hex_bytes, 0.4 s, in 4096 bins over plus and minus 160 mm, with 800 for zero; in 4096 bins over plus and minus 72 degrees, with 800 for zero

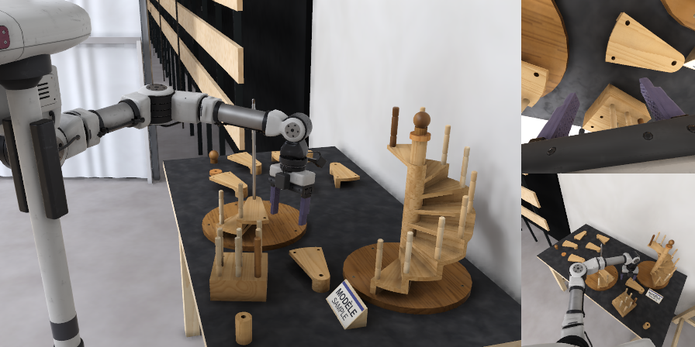R 67 604 1269, -8 99 -8, 72 0 -70, 84. Base. Camera 746, 0 36 93, 100 0 0

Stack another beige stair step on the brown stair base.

82EA5E9397827DA4223D8800800800
